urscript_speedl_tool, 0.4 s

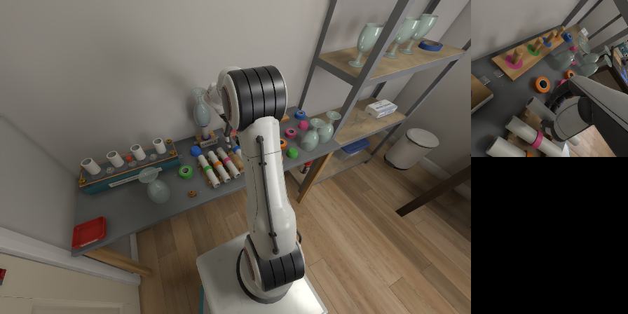R -7 665 645, -14 95 -27, 84 26 48, 26, tips 21 45 176, 33 92 178, 9 92 178, -14 58 82, -31 58 75. Base. Camera 763, 0 76 65, 100 0 0

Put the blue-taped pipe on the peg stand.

speedl(in_tool([-0.001, -0.005, -0.014, 0.01, 0.05, -0.04]), a=5)
rq_move(234)
set_thumb([0.000, 0.000, 0.000])
set_index([0.000, 0.000, 0.000])
set_middle([0.000, 0.000, 0.000])
set_ring([-0.002, 0.005, -0.005])
set_little([-0.001, 0.002, -0.006])
set_base([0.000, 0.000, 0.000])
